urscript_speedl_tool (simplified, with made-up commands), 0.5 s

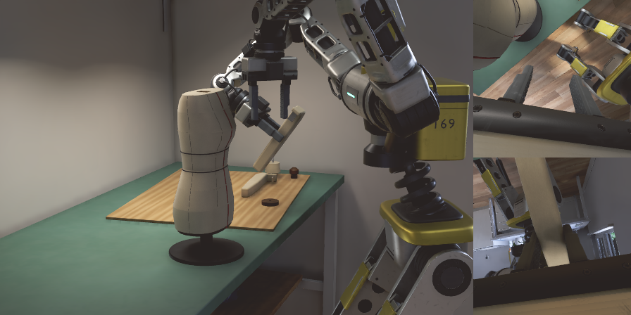R 116 311 1779, 75 58 -31, 37 1 93, 33. L 70 208 1466, 0 100 0, 96 0 29, 56. Base. Camera 524, 0 20 98, 100 0 0

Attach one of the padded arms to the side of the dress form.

right: speedl(in_tool([-0.066, -0.149, 0.001, 0.83, -0.53, 0.46]), a=5)
right: rq_move(254)
left: speedl(in_tool([0.121, 0.046, -0.086, 0.00, 0.00, -1.27]), a=5)
left: rq_move(124)
set_base([0.000, 0.000, 0.000])
